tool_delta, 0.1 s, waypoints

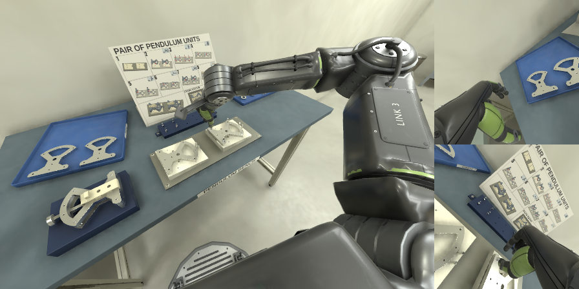R -33 334 421, 17 97 16, -57 -4 82, 8, tips 15 30 124, 15 64 125, 6 43 74, -10 40 66, -21 39 60. L -584 227 139, 0 100 1, 57 1 -82, 80, tips 15 1 124, 24 -95 125, 7 -94 125, -10 -40 66, -22 -39 60. Base. Camera 408, 0 74 68, 100 0 0

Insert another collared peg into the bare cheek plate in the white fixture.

R536542487500499500499t500500500i500500499m500500500r500500500l500500500 L500500500500500500501t500500500i500499500m500500500r500500500l500500499
